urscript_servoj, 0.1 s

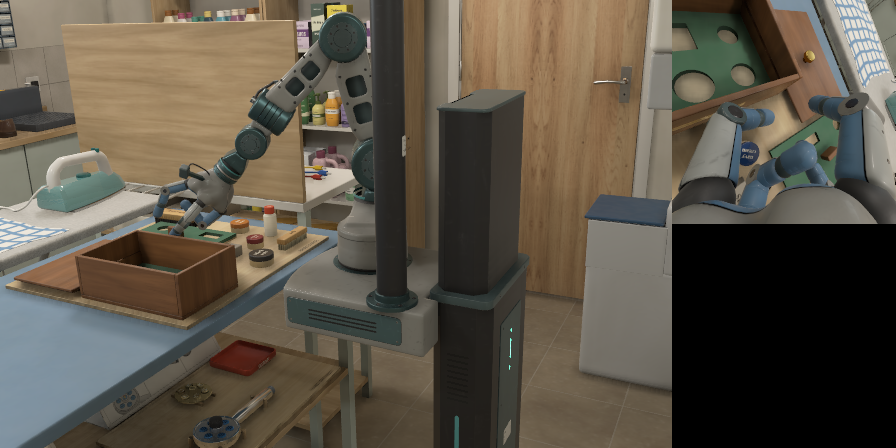R joints 68 -96 6 137 0 -7 91, 516 49 94, 61 31 -73, 45 -89 0, 46, tips 0 -30 158, 56 0 157, 0 35 157, 24 0 98. Torso joints 574. Base. Camera -558 1188 584, 48 -82 -31, -87 -49 -4
servoj([1.1868, -1.6703, 0.1058, 2.3949, 0.0087, -0.1169, 1.5868])
rq_move(182)
set_thumb([0.000, -0.030, 0.158])
set_index([0.056, 0.000, 0.157])
set_middle([0.000, 0.035, 0.157])
set_ring([0.024, 0.000, 0.098])
set_torso([0.574])
set_base([0.000, 0.000, 0.0000])

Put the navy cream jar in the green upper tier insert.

servoj([1.3031, -1.9327, 0.0952, 2.3969, 0.1852, -0.0791, 1.7923])
set_thumb([0.000, -0.031, 0.158])
set_index([0.056, 0.000, 0.158])
set_middle([0.000, 0.035, 0.158])
set_ring([0.023, 0.000, 0.098])
set_torso([0.575])
